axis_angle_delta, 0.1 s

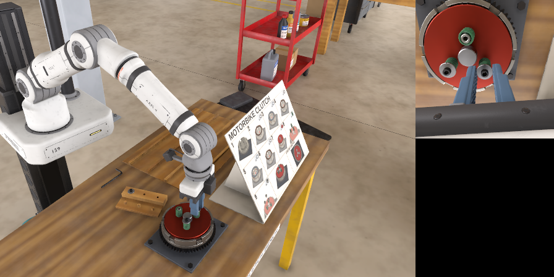R 740 84 103, -1 1 -100, -32 95 1, 20. Base. Camera 1215 -395 803, -56 60 -57, 72 69 3

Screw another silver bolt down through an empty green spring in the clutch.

position: 0.0 -0.1 0.0; gripper: 3.0
base: 0.0 0.0 0.0
